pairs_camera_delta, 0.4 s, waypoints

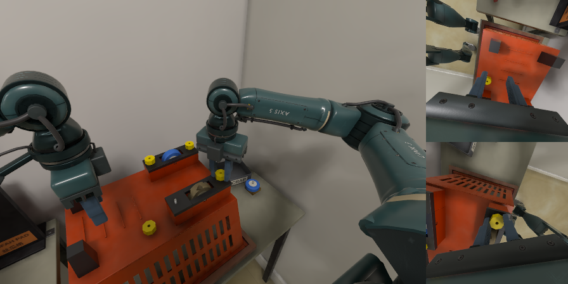R 20 82 491, 0 82 57, 90 25 -37, 27. L -215 121 349, 0 82 57, -58 -46 67, 42. Base. Camera 665, 0 -82 -57

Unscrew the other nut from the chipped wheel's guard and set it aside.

R: position x=+1 y=+0 z=+0 rotation rx=+0.0 ry=-41.4 rz=-28.5 grip=-3 | L: position x=+0 y=+0 z=+0 | base forward=+0 left=+0 turn_left=+0.0
